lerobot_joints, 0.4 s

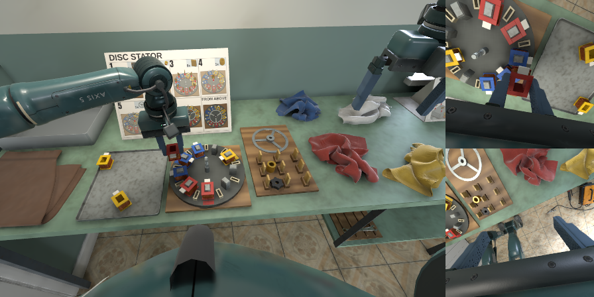R joints -14 124 21 107 -57 84 -140, 391 -365 299, 0 0 -100, -25 -97 0, 110. L joints 87 27 -90 91 -93 89 70, 486 89 126, 0 0 -100, -10 100 0, 33. Torso joints 380. Base. Camera 110 -8 509, 69 -7 -72, -11 -99 0
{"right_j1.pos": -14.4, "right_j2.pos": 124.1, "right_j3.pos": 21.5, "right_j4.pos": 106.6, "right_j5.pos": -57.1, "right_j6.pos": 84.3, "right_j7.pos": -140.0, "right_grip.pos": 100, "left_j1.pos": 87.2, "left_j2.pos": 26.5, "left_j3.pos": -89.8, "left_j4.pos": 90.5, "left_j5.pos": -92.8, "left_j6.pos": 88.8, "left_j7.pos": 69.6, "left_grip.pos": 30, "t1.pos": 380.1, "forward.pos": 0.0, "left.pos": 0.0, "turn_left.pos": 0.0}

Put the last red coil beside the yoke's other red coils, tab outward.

{"right_j1.pos": -14.4, "right_j2.pos": 124.0, "right_j3.pos": 21.4, "right_j4.pos": 106.7, "right_j5.pos": -57.2, "right_j6.pos": 84.2, "right_j7.pos": -139.9, "right_grip.pos": 100, "left_j1.pos": 86.2, "left_j2.pos": 13.1, "left_j3.pos": -89.5, "left_j4.pos": 91.8, "left_j5.pos": -93.9, "left_j6.pos": 89.5, "left_j7.pos": 108.7, "left_grip.pos": 20, "t1.pos": 380.0, "forward.pos": -0.2, "left.pos": -0.1, "turn_left.pos": 0.0}
